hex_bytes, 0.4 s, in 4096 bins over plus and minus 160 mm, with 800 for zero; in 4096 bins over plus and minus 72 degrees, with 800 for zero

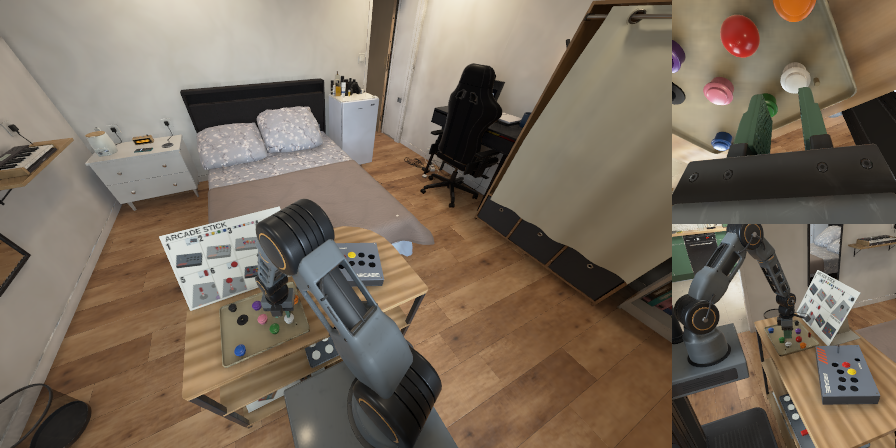R -183 742 368, 1 100 0, 100 -1 2, 30. Base. Camera 817, 0 67 74, 100 0 0

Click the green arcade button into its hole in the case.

69869B8D1800800800AF2800800800
